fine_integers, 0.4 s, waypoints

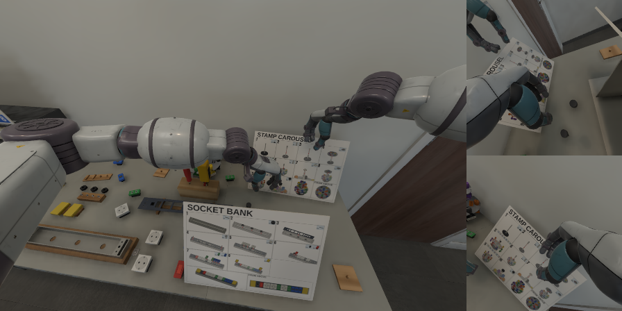R 687 -317 1089, -1 0 -100, 100 8 -1, 35, tips 21 30 153, 34 86 155, 9 86 155. L 576 -123 950, 1 0 -100, -34 94 0, 41, tips 21 -27 153, 34 -89 155, 9 -89 155. Base. Head 0 42. Camera 195 0 1459, 74 0 -67, 0 -100 0
68689,-31677,108887,-21215,-23031,118,3524,2147,3032,15296,3392,8573,15479,925,8618,15461,57629,-12318,95038,-5353,30887,46,4099,2123,-2750,15312,3394,-8886,15491,912,-8891,15473,0,0,0,-5,7342

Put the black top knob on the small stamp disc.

68687,-31775,108787,-21206,-23021,118,3536,2157,3018,15332,3395,8608,15481,925,8648,15467,54490,-16817,85603,2183,31319,66,4097,2119,-2759,15313,3394,-8912,15491,909,-8924,15470,-8,16,0,-9,7337
